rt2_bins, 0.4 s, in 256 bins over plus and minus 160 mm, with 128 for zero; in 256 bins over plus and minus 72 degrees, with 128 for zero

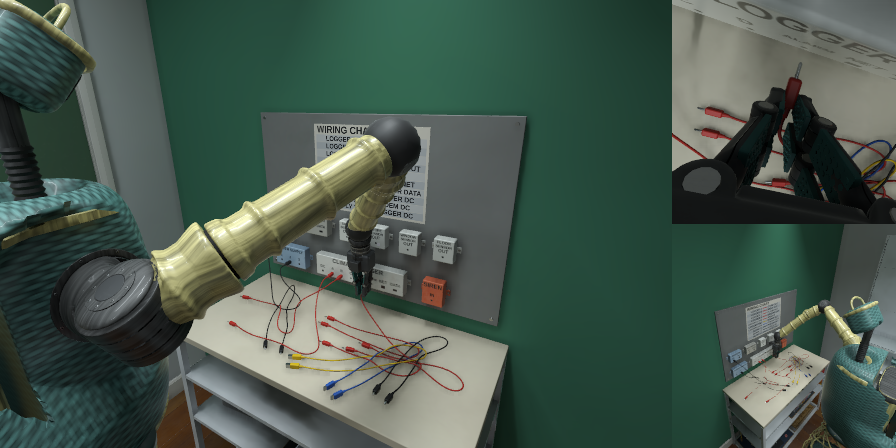R 820 -196 125, 11 0 -99, 1 -100 0, 11. Camera -180 -747 766, 79 52 -34, 54 -84 -2

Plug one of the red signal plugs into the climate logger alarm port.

0 141 130 128 128 128 128 255
